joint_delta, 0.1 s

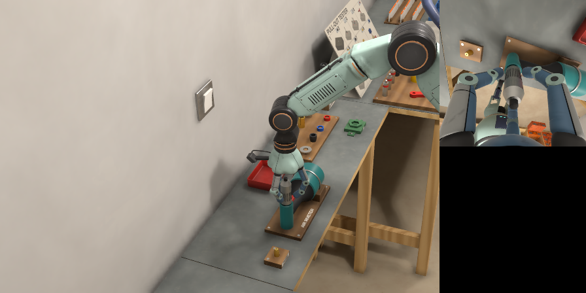R joints -20 27 95 -4 50 115, 480 173 952, 1 0 -100, -5 -100 0, 38, tips 0 -27 146, 23 14 147, -23 13 146. Torso joints 263. Base. Camera -221 1320 1983, 52 -66 -54, -81 -58 -8

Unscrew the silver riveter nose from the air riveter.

R499502497497503773501t500500500i500500500m500501500
